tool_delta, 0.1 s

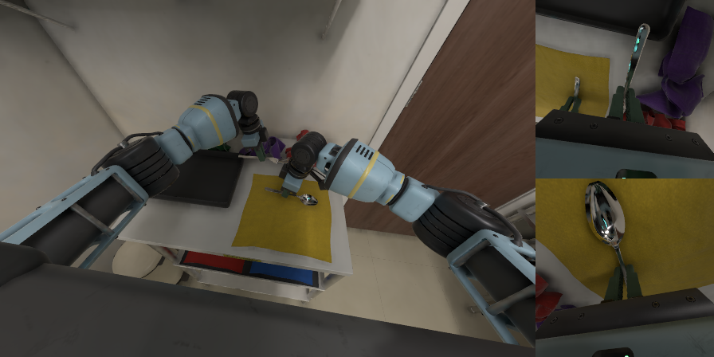R 63 499 361, -19 98 7, -36 -1 -93, 8. L -21 455 493, 26 97 -4, 19 -1 98, 6. Base. Head 8 50. Camera 517, 0 76 65, 100 0 0

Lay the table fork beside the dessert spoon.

R499502500499500493499 L500500500500500500498 B500500500
